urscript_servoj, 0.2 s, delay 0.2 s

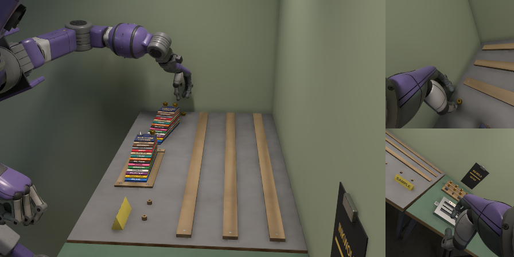R joints 131 117 -85 130 -94 67 -165, 349 -432 123, 0 0 -100, 100 0 0, 16, tips 17 25 107, 17 69 108, 6 44 74, -10 40 66. L joints 144 73 -117 90 60 -76 80, 541 519 81, 0 -1 -100, -52 -86 1, 26, tips 15 -26 124, 24 -67 125, 6 -68 125, -10 -40 66. Torso joints 354. Base. Camera 706 -1086 558, -7 93 -35, 100 8 0
servoj([2.2886, 2.0407, -1.4834, 2.2725, -1.6361, 1.1701, -2.8862]) # right
rq_move(213) # right
set_thumb([0.017, 0.025, 0.107]) # right
set_index([0.017, 0.069, 0.108]) # right
set_middle([0.006, 0.044, 0.074]) # right
set_ring([-0.010, 0.040, 0.066]) # right
servoj([2.5140, 1.2800, -2.0346, 1.5692, 1.0523, -1.3294, 1.3926]) # left
rq_move(186) # left
set_thumb([0.015, -0.026, 0.124]) # left
set_index([0.024, -0.067, 0.125]) # left
set_middle([0.006, -0.068, 0.125]) # left
set_ring([-0.010, -0.040, 0.066]) # left
set_torso([0.354])
set_base([0.000, 0.000, 0.0000])

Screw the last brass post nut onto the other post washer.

rq_move(212) # right
set_index([0.017, 0.068, 0.108]) # right
servoj([2.3974, 1.2628, -2.0497, 1.5270, 1.0060, -1.2278, 1.4666]) # left
rq_move(184) # left
set_index([0.024, -0.068, 0.125]) # left
